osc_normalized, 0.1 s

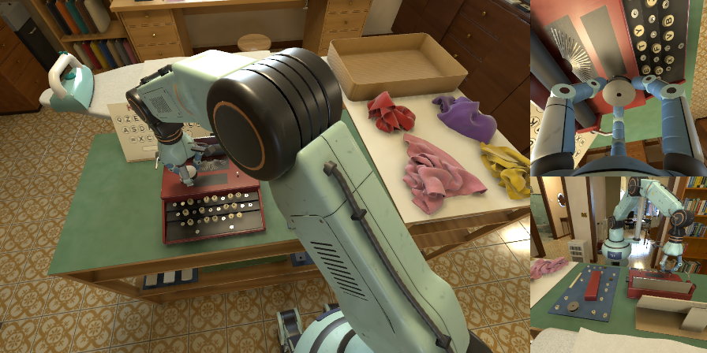R 462 366 951, 0 -1 -100, -66 75 -1, 42, tips 0 -28 146, 26 15 146, -26 15 146. Base. Head -8 56. Camera 43 200 1515, 55 -8 -83, -14 -99 0

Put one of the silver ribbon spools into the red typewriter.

[0.010, 0.047, -0.009, -0.005, 0.002, -0.012, 0.62, 0.000, 0.000, 0.000, 0.000, 0.000, 0.000, 0.000, 0.000, 0.000, 0.000, 0.000, 0.000, 0.000, 0.000]
